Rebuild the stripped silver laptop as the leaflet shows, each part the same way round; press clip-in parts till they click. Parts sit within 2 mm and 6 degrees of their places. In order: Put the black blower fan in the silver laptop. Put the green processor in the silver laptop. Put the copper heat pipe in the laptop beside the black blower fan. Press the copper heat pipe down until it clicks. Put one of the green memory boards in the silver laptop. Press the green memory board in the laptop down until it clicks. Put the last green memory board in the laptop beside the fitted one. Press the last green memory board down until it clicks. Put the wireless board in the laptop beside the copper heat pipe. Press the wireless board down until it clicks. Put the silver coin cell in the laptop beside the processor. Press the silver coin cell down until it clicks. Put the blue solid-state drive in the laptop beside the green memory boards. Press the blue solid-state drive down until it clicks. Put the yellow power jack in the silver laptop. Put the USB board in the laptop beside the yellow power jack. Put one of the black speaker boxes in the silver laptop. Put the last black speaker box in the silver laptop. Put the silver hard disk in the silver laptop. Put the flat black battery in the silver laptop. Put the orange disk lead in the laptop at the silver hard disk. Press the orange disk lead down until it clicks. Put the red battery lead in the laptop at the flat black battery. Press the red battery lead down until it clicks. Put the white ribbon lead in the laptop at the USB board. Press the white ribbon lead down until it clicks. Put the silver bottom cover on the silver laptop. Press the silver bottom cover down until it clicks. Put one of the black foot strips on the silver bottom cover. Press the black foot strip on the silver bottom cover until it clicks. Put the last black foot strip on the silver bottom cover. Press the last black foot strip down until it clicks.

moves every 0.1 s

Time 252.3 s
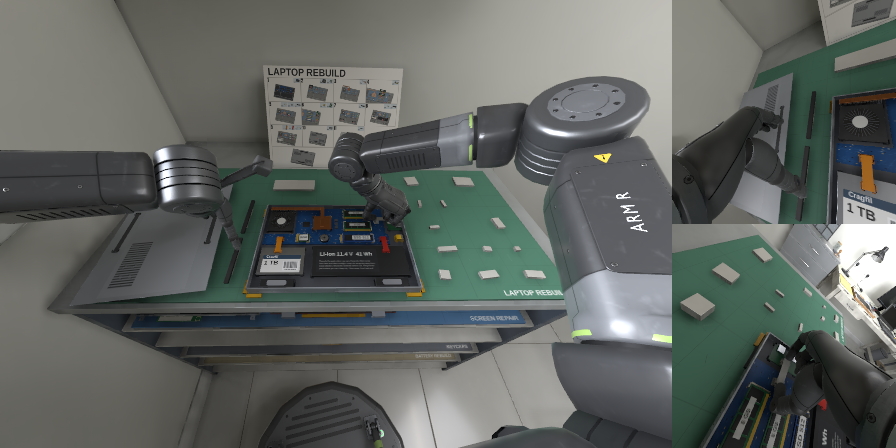C548 R537607351500600500600500502025t516520607i516574608m506544564r490542557l478541552e574530316 L445592332500600500559500419096t515512623i521394624m504394625r487393622l472396602e392527273 E489541

R500502499
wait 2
R501501499t500502499i500498499
Rt499500500i500499500
R501500499t499499500i500501500
R501498499t498498501i500502501
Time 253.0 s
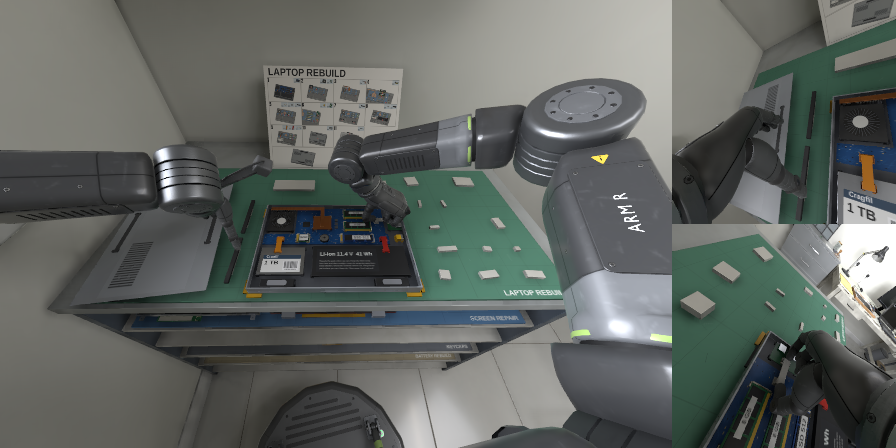C548 R537608351500600500600500502025t516519607i516574607m506544564r490542557l478541552e574530316 L445592332500600500559500419096t515512623i521394624m504394625r487393622l472396602e392527273 E489541

R501495499t498497501i499503500
R501492500t500497502i500503500
R507490500501500496500t501498500i499503500m500499503r500500502l500499502
R515490500501500493500i500502500m500500506r500498503l500498503
R519494500500500491500m500500506r500499506l500499502
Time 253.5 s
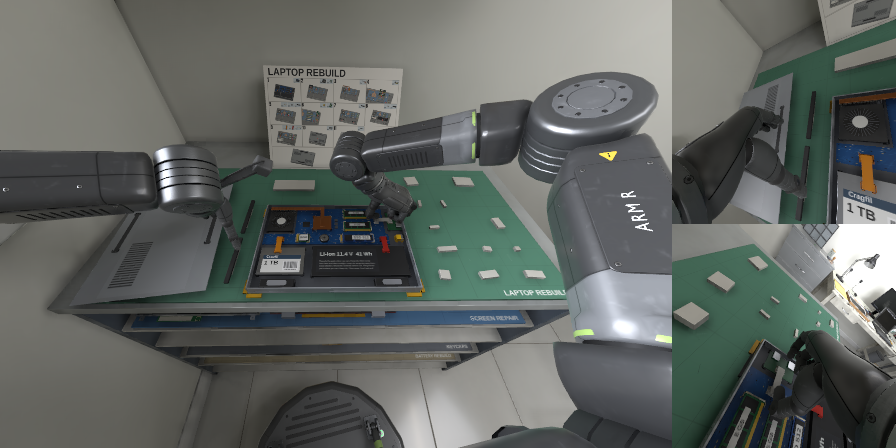C548 R541604351506600501600494502030t516516607i516578608m506544568r490540560l478540555e575529315 L445592332500600500559500419096t515512623i521394624m504394625r487393622l472396602e392527273 E489541

R518498500500500492500m500500506l501498503
R511503500500500495500m500500504r500500504l501499503
R504505499m500500503l501499503
R501509499r500500502
R500512499l500500502
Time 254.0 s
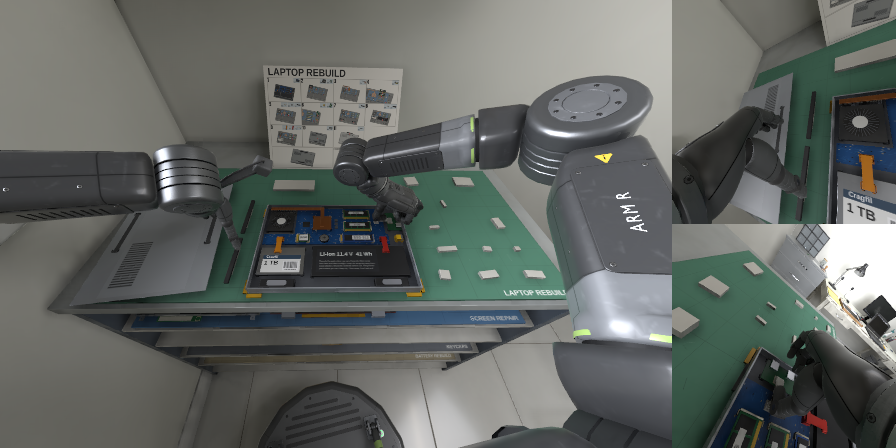C548 R544606351512599500599488502030t515516607i516578608m506544574r490540565l479539558e575530315 L445592332500600500559500419096t515512623i521394624m504394625r487393622l472396602e392527273 E489541

R500515499
R501518498
R502518498
R503517498499500498500t502496501
R504510498t502495502
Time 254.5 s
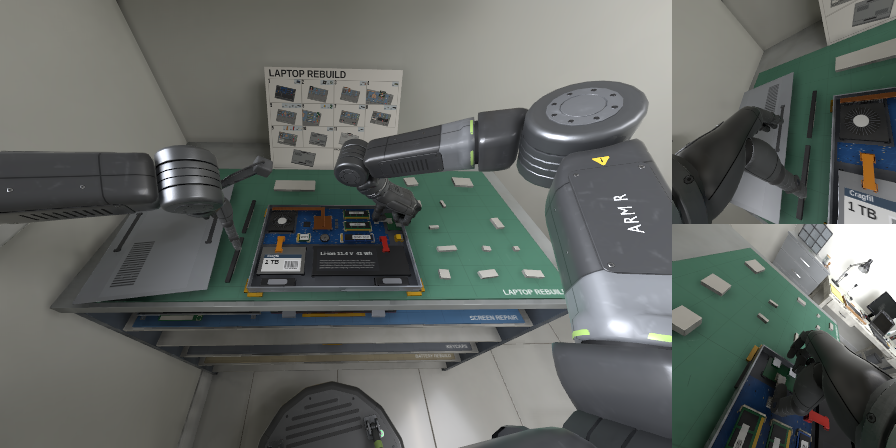C548 R544607352509600502600491501027t515519606i516578608m506544574r490540566l479539559e576531317 L445593333500600500559500419096t515512623i521394624m504394625r487393622l472396602e393527275 E489541

R504502498t503494502e495496500
R503494499t502494502e496493499
R501487499
R500481498
R500478498t499502500
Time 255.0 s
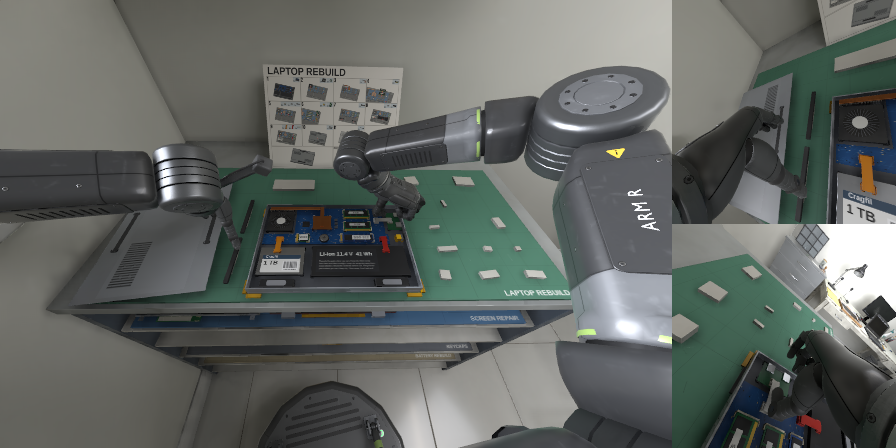C548 R544601351512599500599488502034t517513608i516578608m506544574r490540566l479539560e576527314 L445592332500600500559500419096t515512623i521394624m504394625r487393622l472396602e392527273 E489541

R500483498t499503499
R500488499
hold
hold
hold
hold
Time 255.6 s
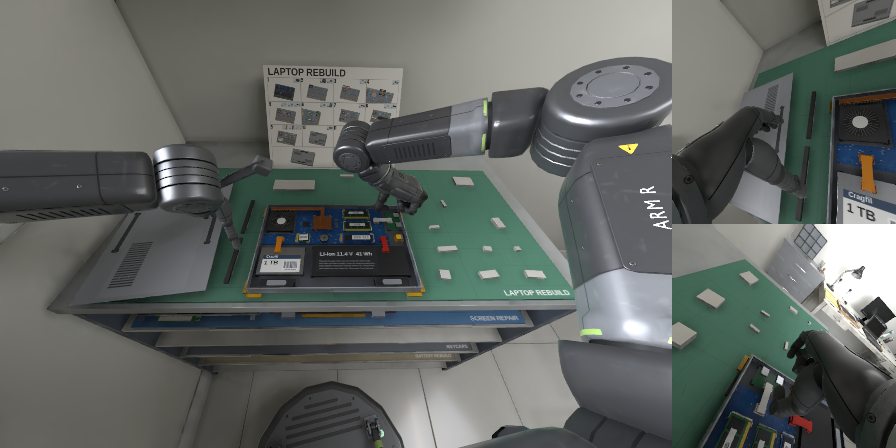C548 R544598351512599500599488501031t516516607i516578608m506544574r490540566l479539560e576525314 L445592332500600500559500419096t515512623i521394624m504394625r487393622l472396602e392527273 E489541

B500501504
B501503516
B503507534
B504510550
B505512561
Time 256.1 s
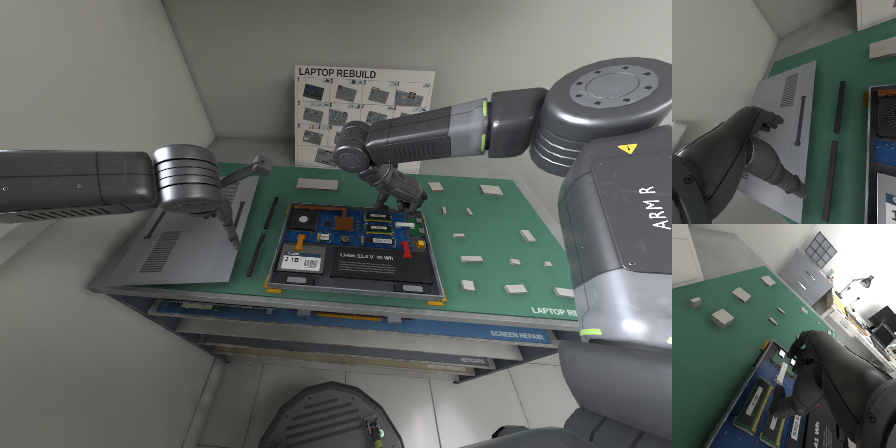C548 R544598351512599500599488502031t516516607i516578608m506544574r490540566l479539560e578525312 L445592332500600500559500419096t515512623i521394624m504394625r487393622l472396602e394527276 E489541

B505513566
R500498498 B505513566
B504512559
B504510548
B503507534
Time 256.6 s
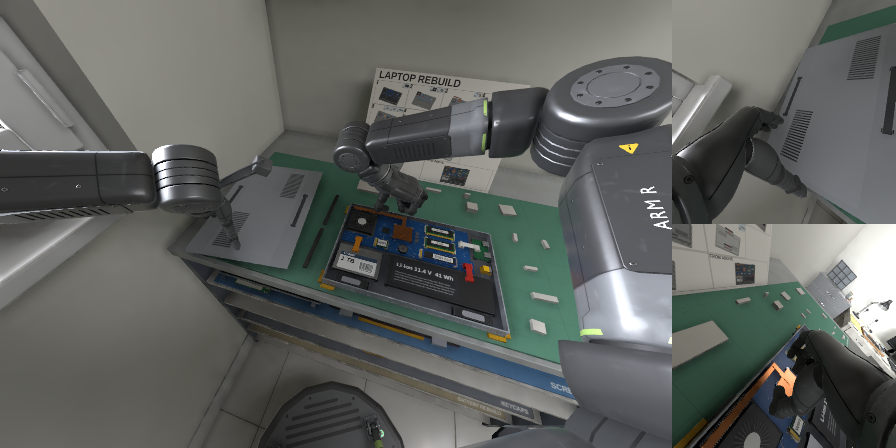C548 R545598351512599500599488502031t516516607i516578608m506544574r490540566l479539560e576525314 L445592332500600500559500419096t515512623i521394624m504394625r487393622l472396602e393527273 E489541

B501503516
hold
hold
hold
hold
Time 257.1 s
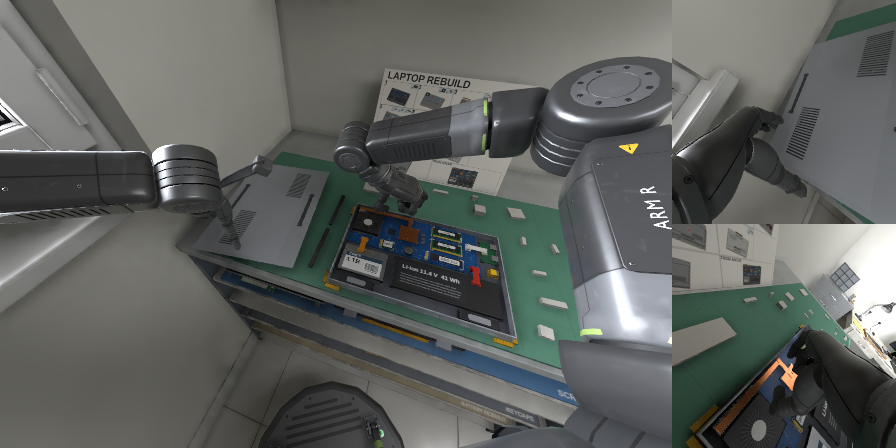C548 R544598351512599501599488501031t516516607i516578608m506544574r490540566l479539560e576525314 L445592332500600500559500419096t515512623i521394624m504394625r487393622l472396602e392527273 E489541

hold
hold
hold
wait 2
Li499500500m500513500r500505501
Li497500500m500539491r500528499l501515506
